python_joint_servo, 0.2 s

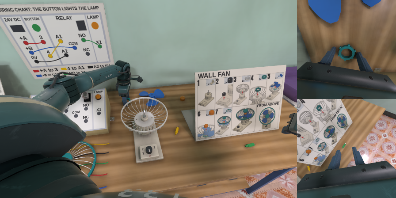R joints 79 47 -77 118 -130 85 70, 519 -170 218, 61 -1 -79, -1 -100 0, 36. L joints 57 52 -61 53 -107 81 -60, 517 491 13, -2 0 -100, -85 -52 2, 65. Torso joints 409. Base. Head 34 41. Camera 99 48 545, 62 43 -66, 57 -82 0
right.servo_j([1.377, 0.818, -1.351, 2.066, -2.274, 1.479, 1.228])
right.gripper.move(0.036)
left.servo_j([0.993, 0.905, -1.064, 0.934, -1.868, 1.412, -1.053])
left.gripper.move(0.065)
torso.move(0.409)
base.move(0.000, 0.000, 0.000)
head.move(0.601, 0.720)

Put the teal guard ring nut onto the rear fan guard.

left.gripper.move(0.028)
